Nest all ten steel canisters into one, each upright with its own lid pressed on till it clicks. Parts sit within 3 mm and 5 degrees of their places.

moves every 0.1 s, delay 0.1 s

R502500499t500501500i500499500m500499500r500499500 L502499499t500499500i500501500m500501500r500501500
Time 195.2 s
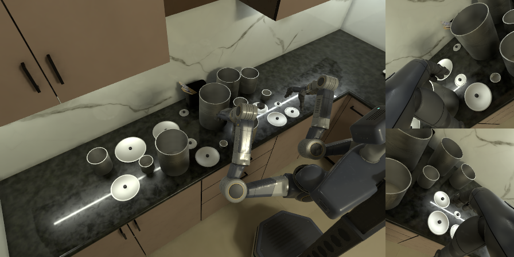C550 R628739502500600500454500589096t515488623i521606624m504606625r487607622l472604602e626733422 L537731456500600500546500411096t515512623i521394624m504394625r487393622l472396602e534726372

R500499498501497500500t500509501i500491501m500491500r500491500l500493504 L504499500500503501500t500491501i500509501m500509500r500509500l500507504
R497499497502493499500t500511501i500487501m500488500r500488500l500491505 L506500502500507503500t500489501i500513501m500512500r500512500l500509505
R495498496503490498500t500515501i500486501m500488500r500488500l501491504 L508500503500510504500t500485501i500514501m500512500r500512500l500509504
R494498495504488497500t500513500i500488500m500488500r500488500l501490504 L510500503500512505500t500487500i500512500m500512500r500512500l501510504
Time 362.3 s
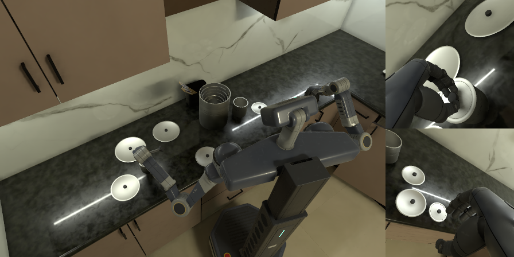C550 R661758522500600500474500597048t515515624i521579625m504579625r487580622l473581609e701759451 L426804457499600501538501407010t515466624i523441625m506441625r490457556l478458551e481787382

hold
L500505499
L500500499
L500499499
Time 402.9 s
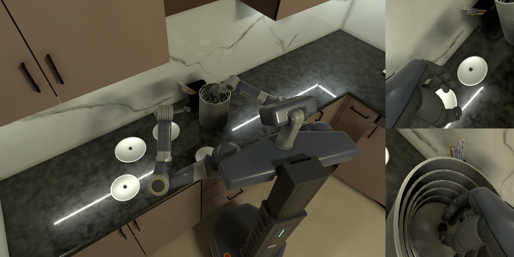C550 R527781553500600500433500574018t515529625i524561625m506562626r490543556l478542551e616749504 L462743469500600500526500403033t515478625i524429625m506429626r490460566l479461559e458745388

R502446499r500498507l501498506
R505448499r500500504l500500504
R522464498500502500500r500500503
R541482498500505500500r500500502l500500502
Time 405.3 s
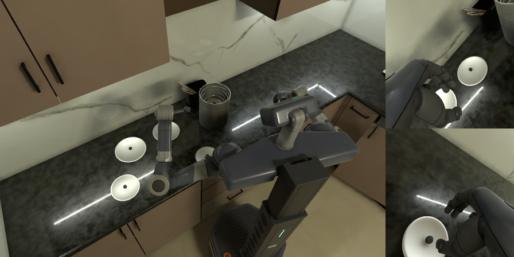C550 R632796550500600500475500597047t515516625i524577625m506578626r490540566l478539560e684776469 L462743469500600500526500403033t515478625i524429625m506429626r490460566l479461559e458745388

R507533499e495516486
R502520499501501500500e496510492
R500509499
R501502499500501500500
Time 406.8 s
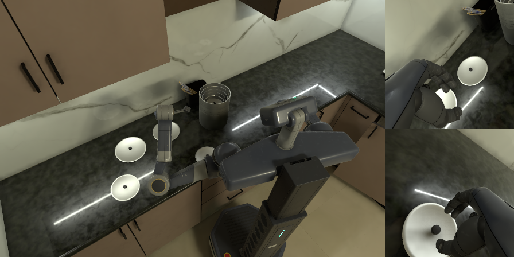C550 R635811550500600500479500598047t515516625i524577625m506577626r490540566l478539560e682783462 L462743469500600500526500403033t515478625i524429625m506429626r490460566l479461559e458745388

R501519499t500505500m500494500
R501518499t500505500i500496500m500494500
R501514499t500505500i500496500m500494500
R500509499t500505500i500496500m500494500
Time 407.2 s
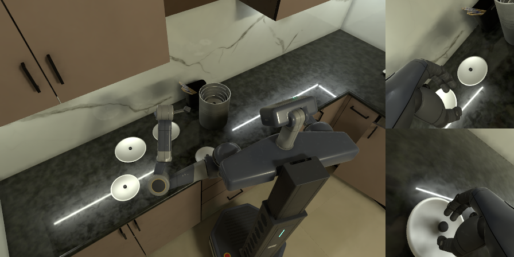C550 R636820550500600500479500598033t515522625i523571625m506569626r490540566l478539560e680787459 L462743469500600500526500403033t515478625i524429625m506429626r490460566l479461559e458745388

R500504500t500505499i500496500m500494499
Rt500505499i500496500m500494499
Rt500505500i500496500m500494500
R501499499i500496500m500495500
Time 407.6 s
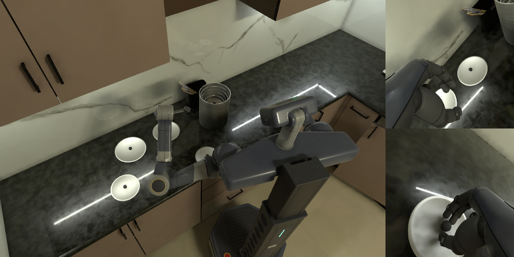C550 R636822550500600500479500598021t515528624i523566625m506562625r490540566l478539560e679788459 L462743469500600500526500403033t515478625i524429625m506429626r490460566l479461559e458745388

Rt500503500i500496500m500501500
Rt500504500i500496500
Rt499500500i500496500
Rt500499500i500495500
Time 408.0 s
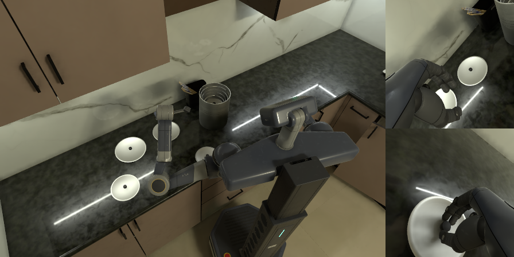C550 R636821550500600500479500598015t515531624i523562625m506562625r490540566l478539560e679788459 L462743469500600500526500403033t515478625i524429625m506429626r490460566l479461559e458745388

Rt500501500i500499500
Rt501507498i500498499m500497499r500500499l501500499
Rt501510498i499498499m500496499r500500497l501500497
Ri499497499
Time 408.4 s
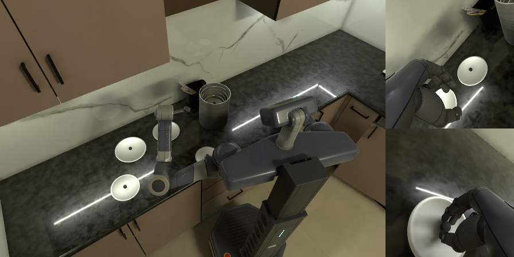C550 R636821550500600500479500598014t515532624i524560625m506561625r490540566l479539559e679788459 L462743469500600500526500403033t515478625i524429625m506429626r490460566l479461559e458745388

Rt500508498i499495499m500496499r500500497
Rt500510497i499494498m500495498r500500497l501501497
Rt501511497i499493498
Rr500500497
Rt501512497i499493498m499494498r500501497l500500498
Rl500500498
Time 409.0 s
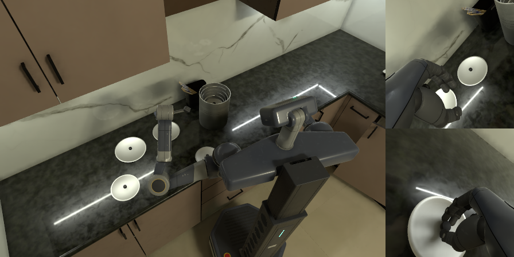C550 R636821550500600500479500598012t515533624i523560625m507560625r490540561l479540555e679788459 L462743469500600500526500403033t515478625i524429625m506429626r490460566l479461559e458745388

hold
Rt501512496r500501498l500501498
hold
R500498499
R500488499r500501499l500501499
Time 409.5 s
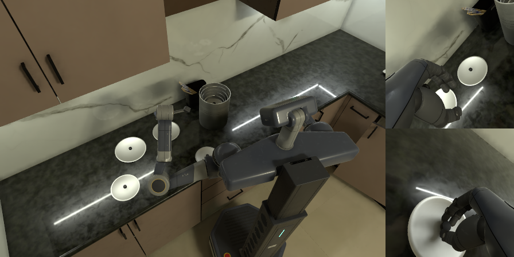C550 R636821550500600500479500598011t515533624i523560625m506560625r490541557l479541552e679788459 L462743469500600500526500403033t515478625i524429625m506429626r490460566l479461559e458745388

R498475499e507488509
R490464500500498500500
R480459500500496500500t501513496m500494497r499501499
R472457500500495500500t501515495i499492497m500493497
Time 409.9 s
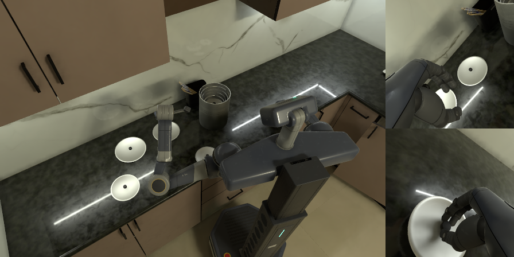C550 R632810551500600500477500597011t515533624i523560625m506560625r490542556l478541551e681784463 L462743469500600500526500403033t515478625i524429625m506429626r490460566l479461559e458745388

R468457500500494500500t501517494i499491496e497476532
R466457500500494500500i498490496m500492496e494474533
R466458500500494500500i498491497e490473533
R466458499500494500500t502517494e487473532
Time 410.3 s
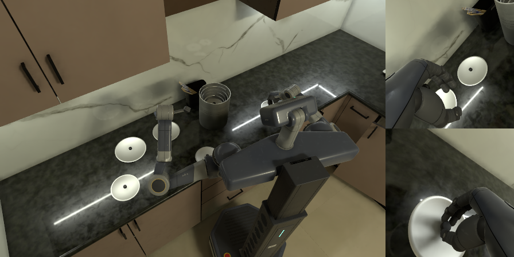C550 R618791551500600500469500595010t514534624i524559625m506560625r489543556l478541551e680774476 L462743469500600500526500403033t515478625i524429625m506429626r490460566l479461559e458745388

R466458500500494501500e484472531
R465459500500494501500e481471530
R465460500500494500500
R463461500500494500500
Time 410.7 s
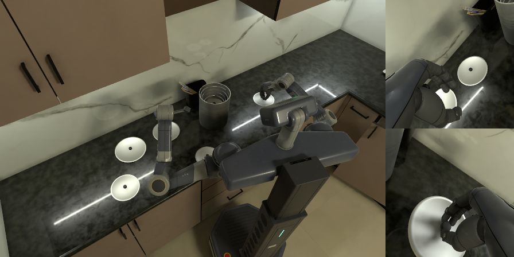C550 R602773551500600500460500592011t514534624i523559625m506560625r489543556l478541551e673761490 L462743469500600500526500403033t515478625i524429625m506429626r490460566l479461559e458745388

R461463500500493500500
R458466500500493500500
R456469500500493501500e467473518
R454474500501494501500e465474515
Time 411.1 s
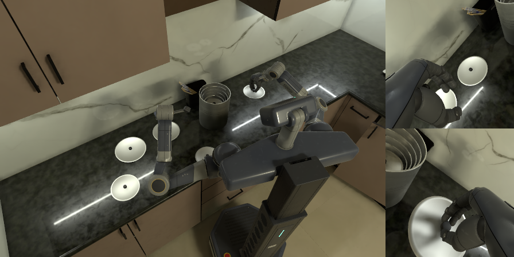C550 R584757551500600500451501587011t514534624i523559625m506560625r489543556l478541551e660749501 L462743469500600500526500403033t515478625i524429625m506429626r490460566l479461559e458745388

R452479500501494500500e459477513
R450485500500494500500e456482510
R449491500500494501500e457484507
R448497500501495501500
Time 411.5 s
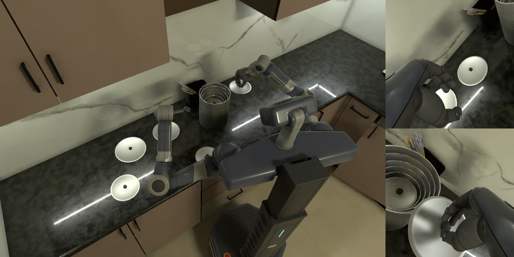C550 R561749552500600499443501582011t514534624i523559625m506560625r489543556l478541551e642738507 L462743469500600500526500403033t515478625i524429625m506429626r490460566l479461559e458745388

R448501500501495501500
R448503500501494500500
R450506501501494500500t503517494
R460520500501495501500
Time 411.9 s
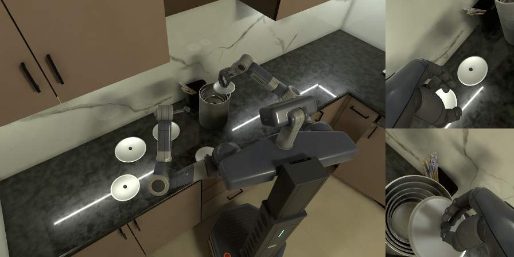C550 R537750552501600499435501576011t514534624i523559625m506560625r489543556l478541551e622734507 L462743469500600500526500403033t515478625i524429625m506429626r490460566l479461559e458745388

R473534500501497501500e482515496
R488543501e495520499
R499544500e505525500
R503534499e507521500
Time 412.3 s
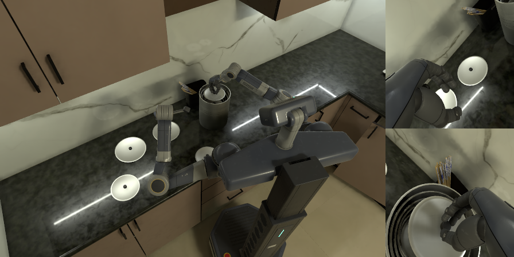C550 R526765552500600500433500574011t514534624i523559625m506560625r489543556l478541551e613738505 L462743469500600500526500403033t515478625i524429625m506429626r490460566l479461559e458745388

R502521499
R501509499
hold
hold
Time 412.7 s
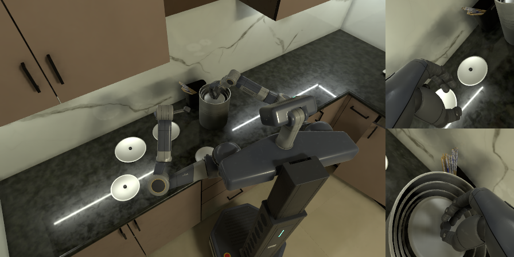C550 R527774552500600500433500574011t514534624i523559625m506560625r489543556l478541551e615745505 L462743469500600500526500403033t515478625i524429625m506429626r490460566l479461559e458745388

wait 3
R502499499
hold
hold
R502506499
R503514499
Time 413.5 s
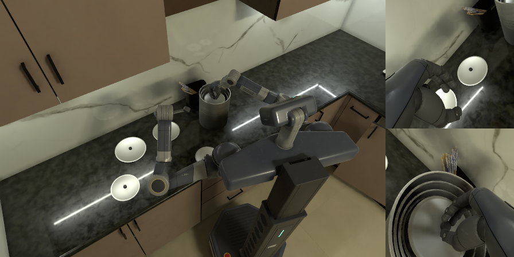C550 R527774552500600500433500574011t514534624i523559625m506560625r489543556l478541551e615745505 L462743469500600500526500403033t515478625i524429625m506429626r490460566l479461559e458745388

R502516499
R501514499
R501512499
R502509499
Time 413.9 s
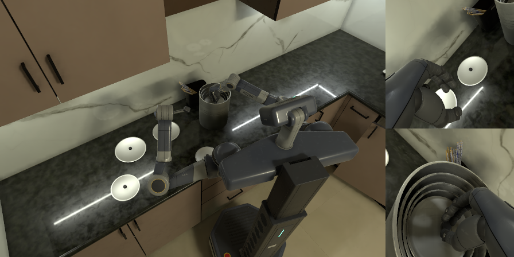C550 R527781552500600500433500574011t514534624i523559625m506560625r489543556l478541551e616749504 L462743469500600500526500403033t515478625i524429625m506429626r490460566l479461559e458745388

R502509498
R502512499
R502512499
R502510499
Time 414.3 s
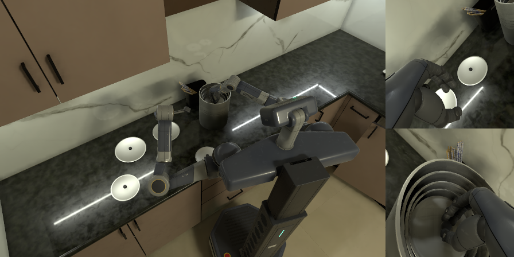C550 R527782552499600501433498574010t514534624i523559625m506560624r489543556l478541551e616751504 L462743469500600500526500403033t515478625i524429625m506429626r490460566l479461559e458745388

R502504499
R502499499
R502498499t504517495m500491496
hold
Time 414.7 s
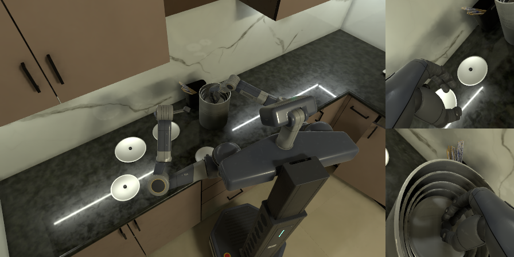C550 R527782552500600500433500574011t514534624i523559625m506560625r489543556l478541551e616750504 L462743470500600500526500403033t515478625i524429625m506429626r490460566l479461559e458745388

hold
hold
hold
Lt500503500i499495501m500504498
Lt500514502i497483502m499517486
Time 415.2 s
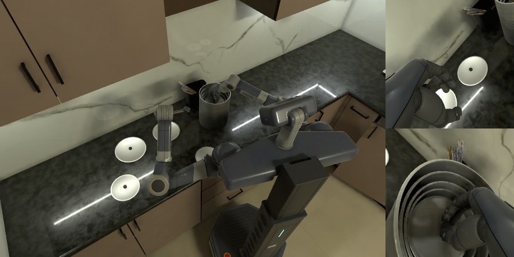C550 R527782552500600500433500574011t515534624i524559625m507560625r489543556l478541551e616750504 L462743469500600500526500403033t515478625i524429625m506429626r490460566l479461559e458745388

Lt500526501i496472501m499524469
Lt501529498i494474498m500522456
Lt501522497i494481496
Li495492497
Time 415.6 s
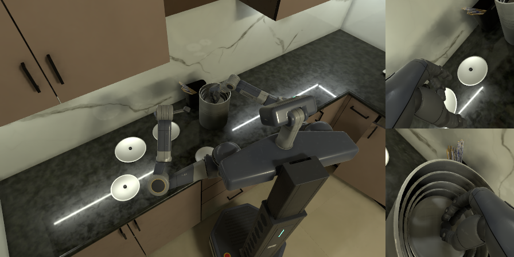C550 R527782552500600500433500574011t515534624i524559625m507560625r489543556l478541551e616750504 L462743469500600500526500403058t515501626i520402627m505454595r490460566l479461559e458745388

Lm501501494
Lm500499496
hold
Lm500499498
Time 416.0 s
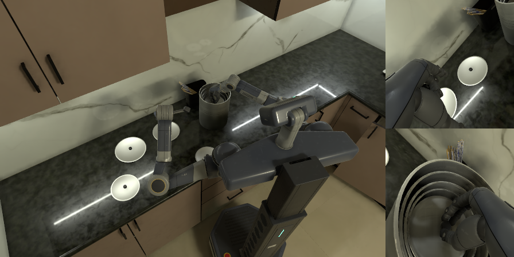C550 R527782552500600500433500574011t515534624i524559625m507560625r489543556l478541551e616750504 L462743469500600500526500403070t515512623i515396624m506457576r490460566l479461559e458745388

Rt502509497i499495498m499494498 L505503499t500487501i500507501
Rt500501500i500499500m500499500 L511513500t500484500i500512501
R502498499t500499500i500501500m500501500 L518524501t500484497i500512501
R502498499t500497500i500502500m501503500 L525534502t500488490e505522497
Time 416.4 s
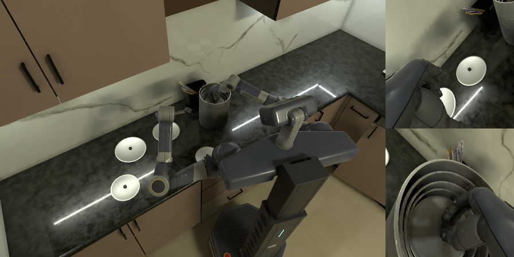C550 R527782552500600500433500574012t515534624i524560625m506561625r489543556l478541551e616750504 L464746469500600500526500403057t515502624i515403626m506456574r490460566l479461559e458747388

R502493499t500496500i500503500m500504500e499493501 L530540503500501500500t501487484i500508490e506525495
R502482499t500493500i500507500m500507500r500499502l500499501 L532542503t500492488i500510486
R502470499t500492500i500509500m500508500r500499504l500499504 L532542503500501500500t500495492i501510483
R501458499i500507500m500505500l501498506 L532543503t499497498i500500502
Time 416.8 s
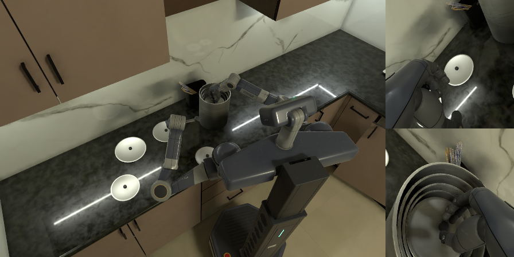C550 R527778552500600500433500574020t515529624i524564626m507565625r490542556l478541551e616747505 L476763471500600500525500403034t517486610i515417618m506456574r490460566l479461559e461758386

R503450499r500499506 L532543503500501500500t500499499i500497502
R509450497l500500502 L531543503t500500501i500501499e514527499
R522460494500501500500r500499505l500500502 L531543503t500496500i501509492m500500498r500500498l500499499e515526498
R539477490500504500500e531494506 L532542502t500492499i501512493m500500497r500500497l501500497e517527498
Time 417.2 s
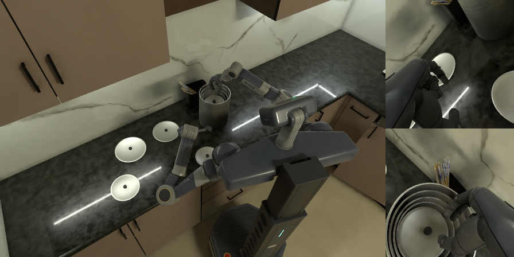C550 R529758552500600500433500574032t515523624i524571626m507570625r490541563l478539557e614737505 L489783473500600499524499403031t516484608i516419615m506456574r490460566l479461559e467771386

R551490489500506500500e543504506 L533542503500501500500t500501500i500499498m500500501r500500501l500500501e519527499
R555495488499506500500l501500502e545508503 L532542504t500503499i500496498m500500502r500500502l500500501e518525498
R554497487499506500500e544509500 L531542503501501501500m500500502r500500502l500500502e518521498
R553496486499506499500e542508496 L528539502t500502499
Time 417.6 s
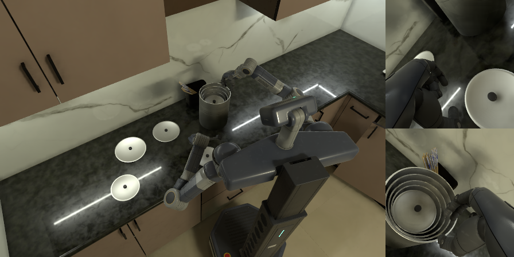C550 R548751548500600501438499579032t515523624i524571626m507570625r490540565l478539558e632737507 L503802475500600499523499403027t516482608i516424609m506456574r490460566l479461559e475783385

R553496486499505499500e542507494 L524532501500501500500
R553496487500505500500 L517523501
R553496487499505500500 L510513501
R553496487499505500500 L504505500
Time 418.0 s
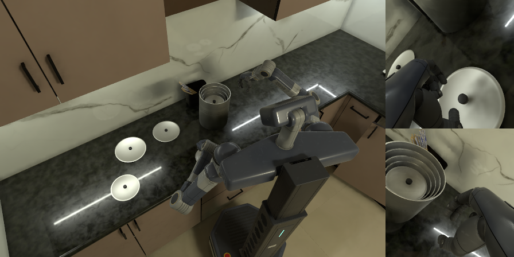C550 R572749542500600501445499584032t515523624i524571626m507570625r490540566l479539559e651741505 L513817476500600500522500402029t516484607i516422607m506456575r490460566l479461560e480788385

R553497487499506499500
R553496487499506499500e537506482
R553495487500505500500e541500477
R554495487500505500500e543495472
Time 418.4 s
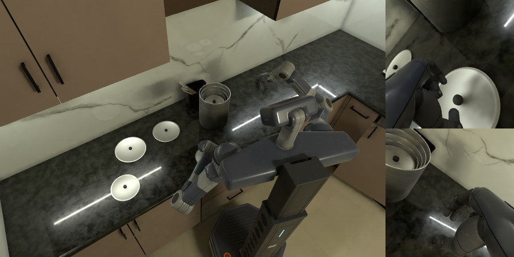C550 R595748537500600500453500588032t515523624i524571626m507570625r490540566l479539559e667745498 L514818476500600500522500402029t516484607i516422607m506456575r490460566l479461560e481788385

R553496487499505499500e542495469
R552496487499505500500e538495466
R552495487500506500500e536494462
R552495487500506500500e533494459
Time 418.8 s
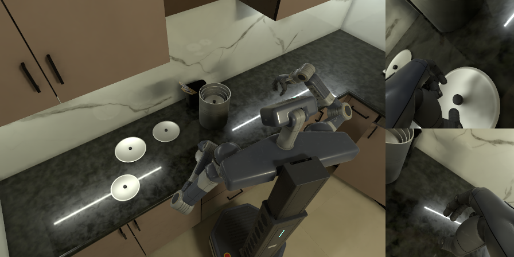C550 R619746531500600500460500592032t515523624i524571626m507570625r490540566l479539559e686743484 L514818476500600500522500402029t516484607i516422607m506456575r490460566l479461560e481789385

R552495487499505500500e526500462
R552495487499505500500e520504465
R550496487500505499500e520499460
R547496488500505499500e517499462
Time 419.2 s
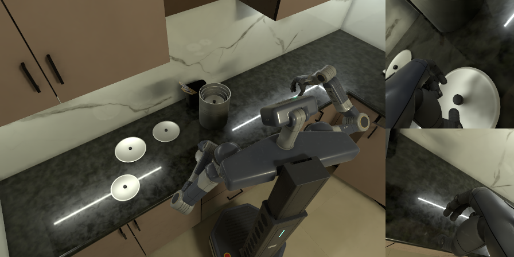C550 R642744526499600500468500595032t515523624i524571626m507570625r490540566l479539559e699743466 L514818476500600500522500402029t516484607i516422607m506456575r490460566l479461560e481788385

R540496490500504500500e510501472
R527497493500503500500
R515498495
hold
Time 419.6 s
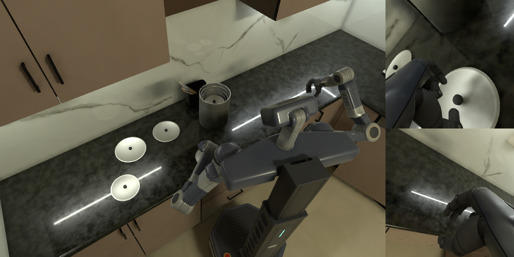C550 R659743522500600500474500596032t515523624i524571626m507570625r490540566l479539559e704744453 L514818476500600500522500402029t516484607i516422607m506456575r490460566l479461560e481788385

hold
hold
R500500499
L500503498t500495499i500505500
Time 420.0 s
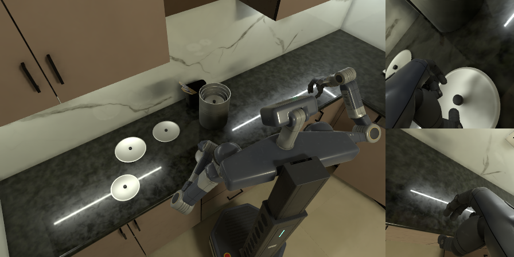C550 R661743522500600500474500597032t515523624i524571626m507570625r490540566l479539559e704744452 L514818476500600500522500402029t516484607i516422607m506456575r490460566l479461560e481789385

L499512498
L499517498t501495500e495493495
L499515499t501497500i501505500e491491498
L500510499i501505500e493493499
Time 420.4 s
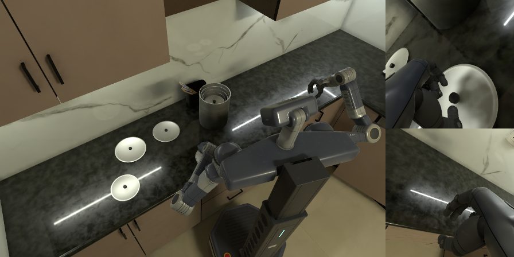C550 R661743522500600500474500597032t515523624i524571626m507570625r490540566l479539559e704744452 L514823476500600500522500402022t516479606i516427607m506456575r490460566l479461560e480787383

Le497497499
Lt500499500i500505500
Lt500497500i500505500
Lt500497500i500505500
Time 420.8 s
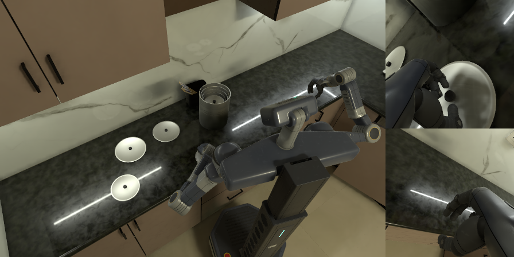C550 R661743522500600500474500597032t515523624i524571626m507570625r490540566l479539559e704744452 L514825476500600500522500402018t517477606i517432607m506456575r490460566l479461560e478785383

Lt501496500i501505500
Lt501496500i501505500
Li501505500
Lt500496500i499500500
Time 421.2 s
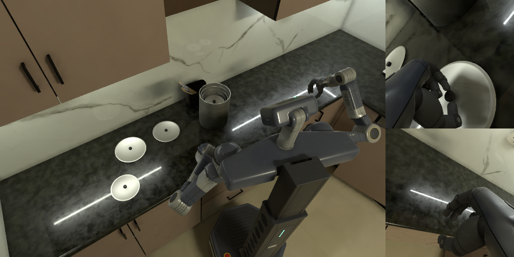C550 R661743522500600500474500597032t515523624i524571626m507570625r490540566l479539559e704744452 L514825476500600500522500402011t517473606i518438608m506456574r490460566l479461560e478785383

Lt500496500
Lt500497500
Lt500495498i501508497m500500499r500500499l500500499
Lt501491495i503513494m500500497r500500497l501500497
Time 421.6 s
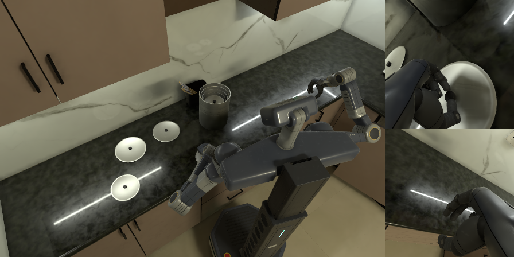C550 R661743522500600500474500597032t515523624i524571626m507570625r490540566l479539559e704744452 L514825476500600500522500402006t518469607i518438608m506456574r490460566l479461560e478785383

Lt501493496i502511495
Lt501490496i502511495m500500497r500500497
Lt500489495i501512494m500500497r500500497l501500497
Lt501491495i502511495m500500497
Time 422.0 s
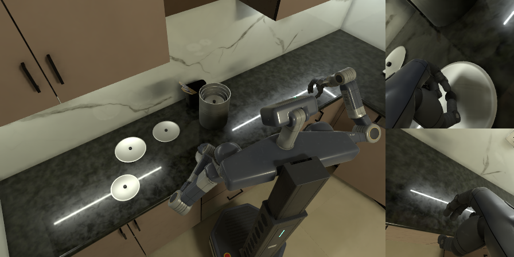C550 R661743522500600500474500597032t515523624i524571626m507570625r490540566l479539559e704744452 L514825476500600500522500402006t518469607i518440608m506456571r490460563l479461557e478785383

L499495499t502487493i503514492m500500497r500500497
L499484500m500500497r500500497l500500498
L500470502t500491495i501511494m500500497l500500498
L501457505m500500497r500499497
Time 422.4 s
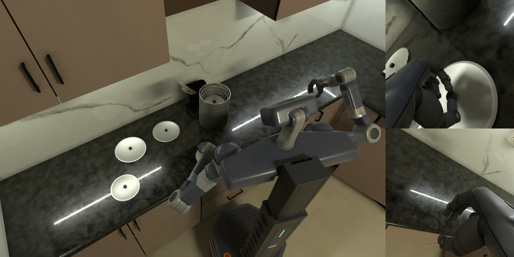C550 R661743522500600500474500597032t515523624i524571626m507570625r490540566l479539559e704744452 L514820476500600500522500402005t518469607i522440609m506456567r491460559l479461554e478785384

L501451509500501500500t501489494i499513492m500500497l500499499
L502450515500503500500t502486493i502515491l500499499e485492551
L503452521500505500500t502484491i503517489m500499498r499499499e481481558
L504453526500505500500t502482489i504519488r499499499l500499499e482474559
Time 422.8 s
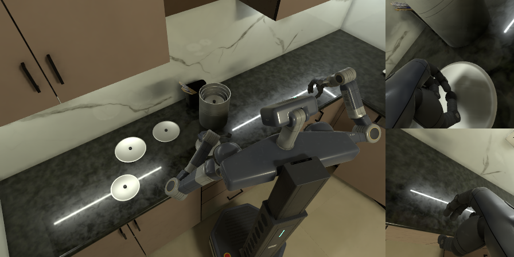C550 R661743522500600500474500597032t515523624i524571626m507570625r490540566l479539559e704744452 L515799482500600500519500402005t518469607i518440609m506456564r491459557l479460552e474785400

L505454528501505500500t502480488i505520487e487469556
L505454528501505500500t502479487i505521486r500498499l500499499e492466551
L504454528500505500500i505521485e495464546
L504454529500505500500l500499500e498464541
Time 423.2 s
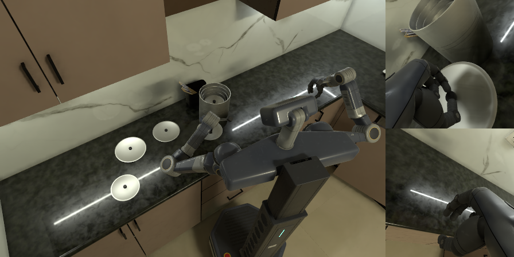C550 R661743522500600500474500597032t515523624i524571626m507570625r490540566l479539559e704744452 L517779494500600499511499401006t518469607i518440609m506455563r490458556l478459551e467772425

L505456530501505500500e502465537
L506459533501505500500e506467534
L506462536501506500500e510469532
L506466540501506500500e513471530
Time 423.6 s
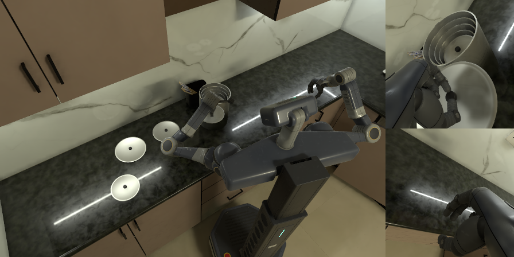C550 R661743522500600500474500597032t515523624i524571626m507570625r490540566l479539559e704744452 L520760509500600499502499400006t518469607i518440609m506455563r490457556l478458551e468756442

L507474543501505500500e516476528
L507483547501505500500e519481527
L507494550501505500500e521486525
L507504551501504500500e523491524
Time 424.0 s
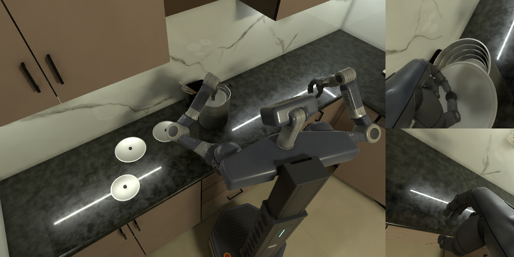C550 R661743522500600500474500597032t515523624i524571626m507570625r490540566l479539559e704744452 L523750530500600499494499400006t518469607i518440609m506455563r490457556l478458551e475744456

L507513549501504500500e524497522
L506521545501504500500e523504518
L504530534501503500500e517511511
L501540516e506521501
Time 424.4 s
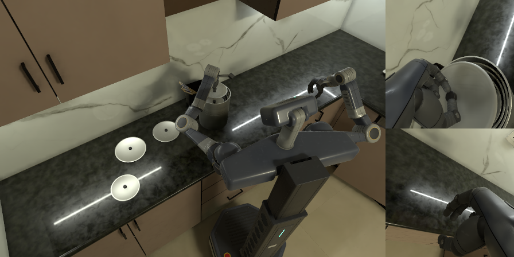C550 R661743522500600500474500597032t515523624i524571626m507570625r490540566l479539559e704744452 L527757551501600499487499401006t518469607i518440609m506455563r490457556l478458551e486742465

L499540503e498522495
L498530498e497519494
L498517498
L499507499501500500500
